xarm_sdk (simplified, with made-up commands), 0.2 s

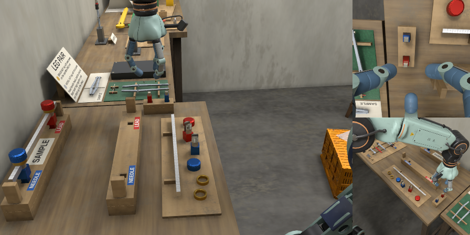R 475 -348 131, -1 0 -100, 64 76 -1, 41, tips 0 -29 146, 25 14 146, -25 14 146. Camera 617 491 477, -21 -84 -50, -97 26 -3
arm.set_servo_cartesian([474.9, -348.3, 131.1, -179.7, -0.6, 139.9])
arm.set_gripper_position(248)
arm.move_thumb(0.0, -29.1, 146.5)
arm.move_index(24.8, 14.2, 146.5)
arm.move_middle(-24.8, 14.1, 146.5)

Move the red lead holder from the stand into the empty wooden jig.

arm.set_servo_cartesian([476.8, -364.4, 115.1, -179.9, -0.1, 138.4])
arm.set_gripper_position(252)
arm.move_thumb(0.0, -29.4, 146.9)
arm.move_index(25.5, 14.1, 146.9)
arm.move_middle(-25.5, 14.1, 146.9)
